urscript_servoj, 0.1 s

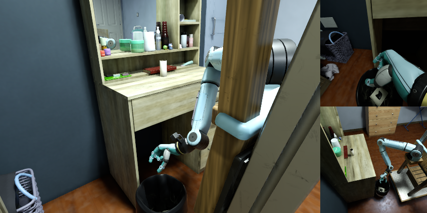R joints 43 90 18 130 -42 -60 2, 618 10 442, 9 65 -75, 100 -9 4, 40, tips 15 9 125, 15 84 125, 6 44 74, -10 41 66, -21 39 60. Torso joints 462. Camera 49 384 1002, 75 -55 -37, -60 -80 -4
servoj([0.7424, 1.5695, 0.3164, 2.2616, -0.7253, -1.0450, 0.0420])
rq_move(149)
set_thumb([0.015, 0.009, 0.125])
set_index([0.015, 0.084, 0.125])
set_middle([0.006, 0.044, 0.074])
set_ring([-0.010, 0.041, 0.066])
set_little([-0.021, 0.039, 0.060])
set_torso([0.462])

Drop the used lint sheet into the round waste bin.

servoj([0.7451, 1.5578, 0.3186, 2.2767, -0.7249, -1.0458, 0.0419])
rq_move(148)
set_middle([0.006, 0.044, 0.073])
set_ring([-0.010, 0.041, 0.065])
set_little([-0.021, 0.039, 0.059])
